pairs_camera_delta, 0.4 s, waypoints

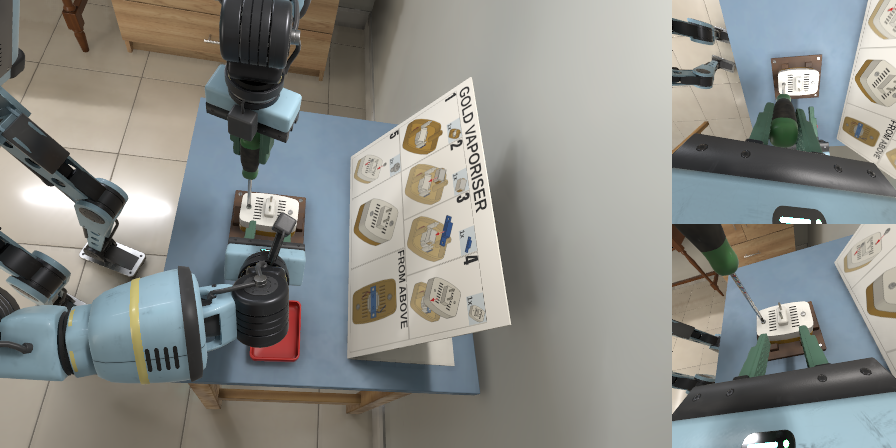R -112 11 736, -9 -45 89, 98 10 15, 42. L -124 -109 653, -19 46 87, 93 36 1, 29. Camera 758, 18 -46 -87

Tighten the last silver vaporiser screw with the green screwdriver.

R: position x=+1 y=+0 z=+0 | L: position x=+1 y=+5 z=+5 rotation rx=-10.1 ry=+25.9 rz=+47.4 grip=-28
